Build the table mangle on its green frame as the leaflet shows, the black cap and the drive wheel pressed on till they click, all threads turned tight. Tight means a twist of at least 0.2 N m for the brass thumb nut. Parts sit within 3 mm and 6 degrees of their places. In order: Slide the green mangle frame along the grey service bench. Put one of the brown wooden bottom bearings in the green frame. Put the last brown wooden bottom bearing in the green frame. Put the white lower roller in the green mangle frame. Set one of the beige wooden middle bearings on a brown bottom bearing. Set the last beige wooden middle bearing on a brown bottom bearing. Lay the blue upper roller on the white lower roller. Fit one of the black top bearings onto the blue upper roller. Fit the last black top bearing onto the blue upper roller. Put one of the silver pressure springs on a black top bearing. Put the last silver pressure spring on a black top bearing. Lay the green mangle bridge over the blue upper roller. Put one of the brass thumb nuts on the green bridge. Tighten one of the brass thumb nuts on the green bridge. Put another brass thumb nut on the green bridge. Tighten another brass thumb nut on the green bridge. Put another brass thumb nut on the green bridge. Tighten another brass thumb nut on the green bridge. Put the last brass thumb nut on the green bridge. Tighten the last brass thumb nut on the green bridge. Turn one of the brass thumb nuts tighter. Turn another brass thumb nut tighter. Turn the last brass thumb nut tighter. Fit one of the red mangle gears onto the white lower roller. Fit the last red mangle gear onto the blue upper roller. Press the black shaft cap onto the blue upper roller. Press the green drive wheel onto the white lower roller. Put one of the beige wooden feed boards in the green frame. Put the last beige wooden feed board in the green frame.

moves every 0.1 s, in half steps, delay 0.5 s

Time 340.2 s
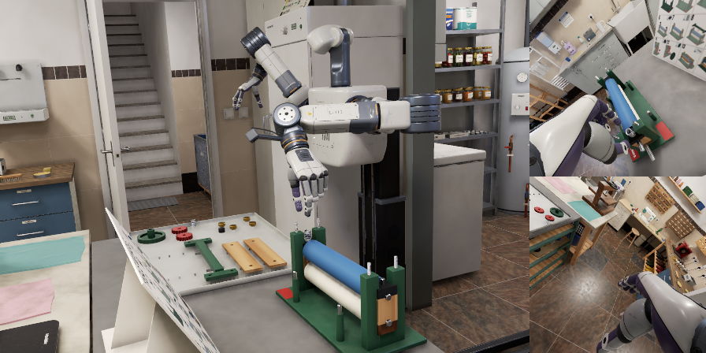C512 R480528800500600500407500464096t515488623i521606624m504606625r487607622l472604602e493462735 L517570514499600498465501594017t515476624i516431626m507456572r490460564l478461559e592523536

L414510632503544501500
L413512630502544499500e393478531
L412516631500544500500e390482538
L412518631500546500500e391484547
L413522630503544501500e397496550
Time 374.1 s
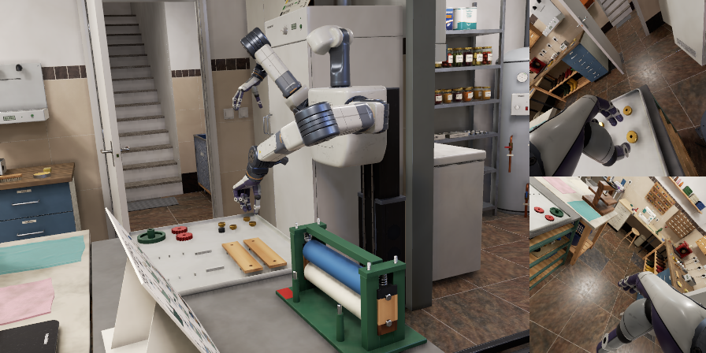C512 R479528800500600500407500464096t515488623i521606624m504606625r487607622l472604602e493462735 L482606639500600500558500418038t515480624i524427625m507427625r490460566l478461560e532529552

hold
hold
hold
Lt500495500i500504500m500504500
hold
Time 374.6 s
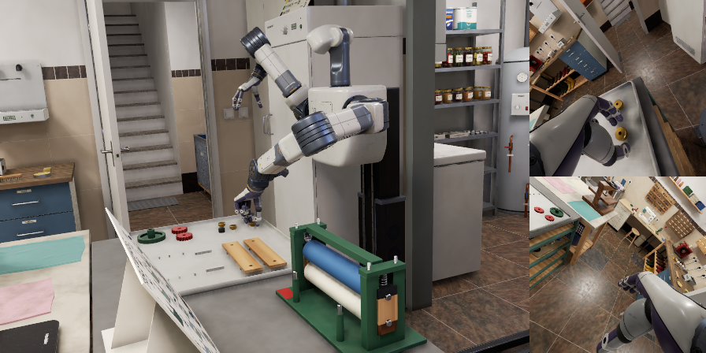C512 R479528800500600500407500464096t515488623i521606624m504606625r487607622l472604602e493462735 L482617640501600500558500418038t515480624i524427625m507427625r490460566l478461560e530535553

Li500504500m500504500
Lt500496500i500505500m500504500
Lm500504500
Lt500497500i500505500m500504500
Lt500497500i500505500m500504500
Lt500496500i500505500m500504500
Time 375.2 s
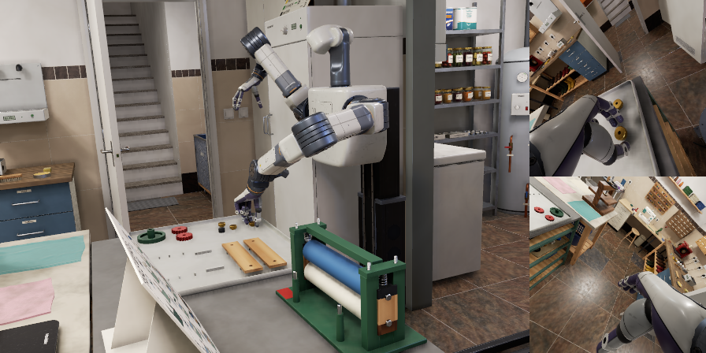C512 R479528800500600500407500464096t515488623i521606624m504606625r487607622l472604602e493462735 L482618639501600500558500418032t515476624i524429625m506430625r490460566l478461560e530535553

Li500505500m500505500
Lt500499500i500501500m500501500
Lt500493498i499503499m500503499r500500499l501500499
Lt501486496i499505498m499505497r500500497l501500497
Lt501482494i499507497m499507496
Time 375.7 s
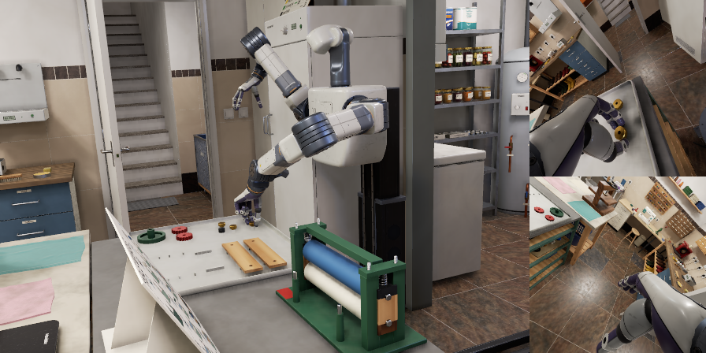C512 R479528800500600500407500464096t515488623i521606624m504606625r487607622l472604602e493462735 L482618639501600500558500418022t515472624i524436625m506435625r490460566l478461560e530535553

Lt501484495r500500497
Lt501484495i499509497m500508497r500500497l500500498
Ll501500498
Lr500500497l501499498
Lr500500497l500499498
